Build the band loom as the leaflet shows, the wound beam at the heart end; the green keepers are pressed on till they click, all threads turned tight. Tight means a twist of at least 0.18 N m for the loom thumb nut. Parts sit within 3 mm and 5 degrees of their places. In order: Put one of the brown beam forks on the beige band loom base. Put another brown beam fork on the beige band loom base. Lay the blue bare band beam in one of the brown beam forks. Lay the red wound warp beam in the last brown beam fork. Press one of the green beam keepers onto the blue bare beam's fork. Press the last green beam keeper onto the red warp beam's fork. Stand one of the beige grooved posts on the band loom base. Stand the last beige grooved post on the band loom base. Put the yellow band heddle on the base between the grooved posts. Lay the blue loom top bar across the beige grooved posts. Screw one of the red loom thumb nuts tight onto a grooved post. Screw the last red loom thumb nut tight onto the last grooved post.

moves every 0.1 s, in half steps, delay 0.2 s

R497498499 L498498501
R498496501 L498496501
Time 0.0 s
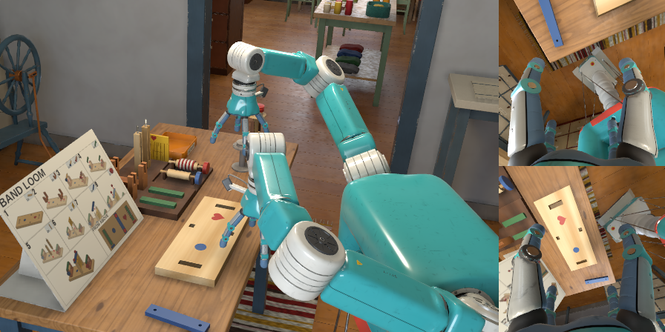C527 R504651579501600500516500401126t500427623i572500623m500572623r428500623e556620621 L514671494500600500484500599126t500573623i573500623m500427623r427500623e528630424

R498488501e498504508 L498486501e503486501
R498476501e492498510 L497474499e503476501
R497466502e494484509 L497466502e504466502
R498458501e497474507 L497458502e506458501
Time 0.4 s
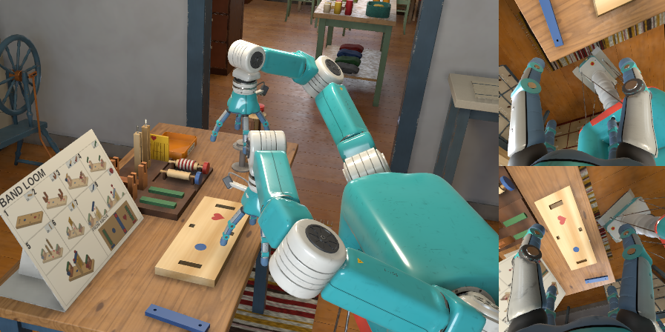C527 R504649579501600500516500401126t500427623i572500623m500572623r428500623e555620621 L514669494500600500484500599126t500573623i573500623m500427623r427500623e528629424

R497448499e496468505 L498448501e507452503
R497444499e497466502 L497444499e507450503
R496452501e499466503 L497452499e506454501
R496458501e501468504 L498458501e506456501
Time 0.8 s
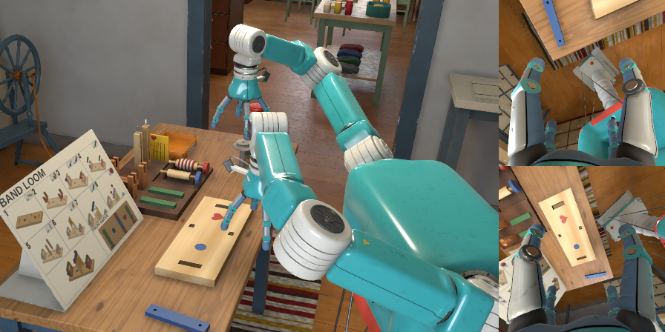C527 R504641579500600500516500401126t500427623i572500623m500572623r428500623e553614622 L514660494500600500484500599126t500573623i573500623m500427623r427500623e529620424

R497460502e501468504 L497460502e504456502
R498458501e503466505 L497458502e504456502
R497456499e502466503 L496456501e503456501
R497460499e502466503 L497460499e503458501
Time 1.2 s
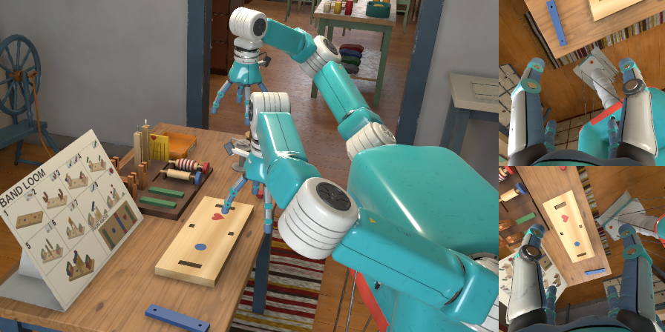C527 R504630579501600500516500401126t500427623i572500623m500572623r428500623e552607622 L514649494500600500484500599126t500573623i573500623m500427623r427500623e530611425

R496460501e502466503 L498460501e503458501
R496458501e501468504 L497458502e503458501
R496458501e501466504 L496458501e503456501
R496458501e502466503 L496458501e504454499
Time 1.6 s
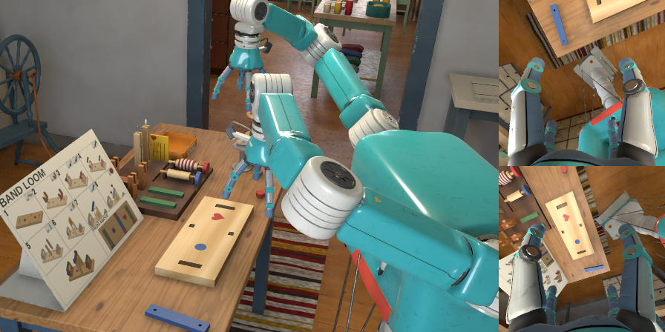C527 R504621579500600500516500401126t500427623i572500623m500572623r428500623e551599622 L514640494500600500484500599126t500573623i573500623m500427623r427500623e530602425

R497462499e503468505 L497462499e503458501
R498462501e502470506 L498460501e502460499
R497458502e501468504 L497456502e503458501
R496460501e499470503 L496458501e503458501
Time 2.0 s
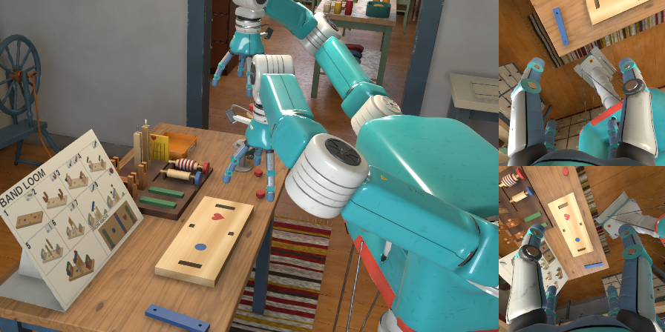C527 R504613578500600500516500401126t500427623i572500623m500572623r428500623e550591622 L514633494500600500484500599126t500573623i573500623m500427623r427500623e531593425

R496464501e499474506 L496464501e502462499
R496468501e502472506 L496470501e499464498
R496476501e507474507 L497476502e499468498
R497488499e509484506 L498486501
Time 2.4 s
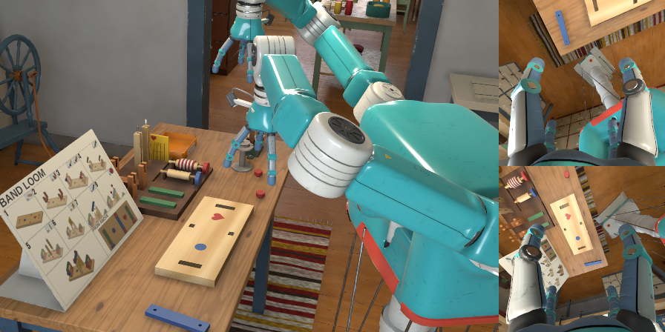C527 R504604579500600500516500401126t500427623i572500623m500572623r428500623e548585622 L514623494500600500484500599126t500573623i573500623m500427623r427500623e531585425

R498496501
L496498501
hold
hold
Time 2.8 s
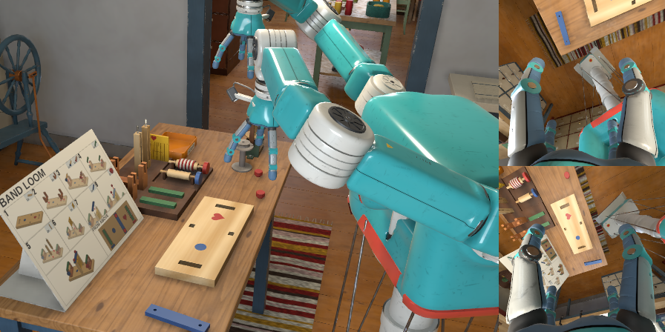C527 R504602579500600500516500401126t500427623i572500623m500572623r428500623e548581623 L514621494500600500484500599126t500573623i573500623m500427623r427500623e531581425

hold
E510504
R496498501 E535512
E566523
E589531
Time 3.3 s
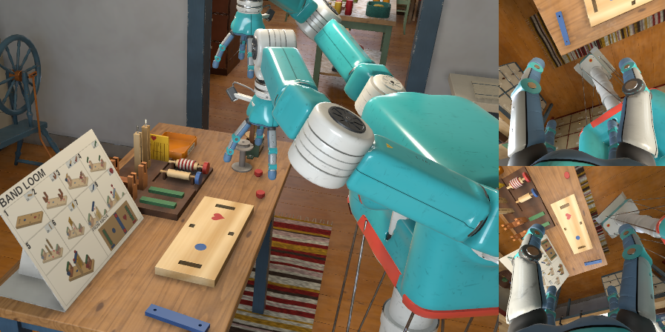C527 R504601579500600500516500401126t500427623i572500623m500572623r428500623e548581622 L514621494500600500484500599126t500573623i573500623m500427623r427500623e531581425

E593532
E576526
hold
hold
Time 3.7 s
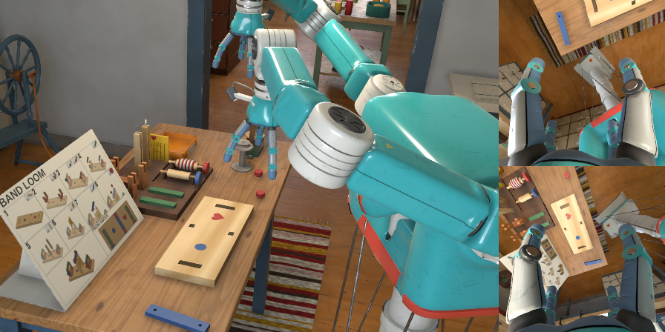C527 R504601579500600500516500401126t500427623i572500623m500572623r428500623e548581622 L514621494500600500484500599126t500573623i573500623m500427623r427500623e531581425

hold
hold
hold
hold
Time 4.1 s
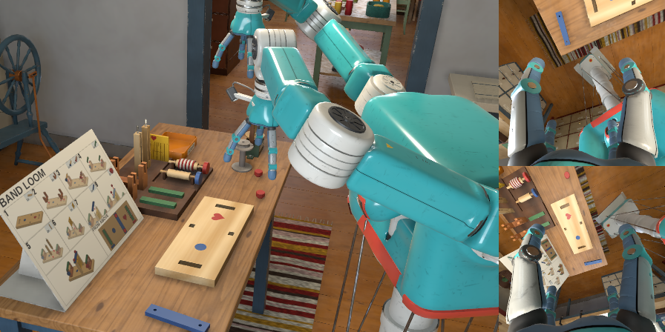C527 R504601579500600500516500401126t500427623i572500623m500572623r428500623e548581622 L514621494500600500484500599126t500573623i573500623m500427623r427500623e531581425

hold
B500500501
B500500505
B500500512
B499500521
L496500498 B499500531
B500499538
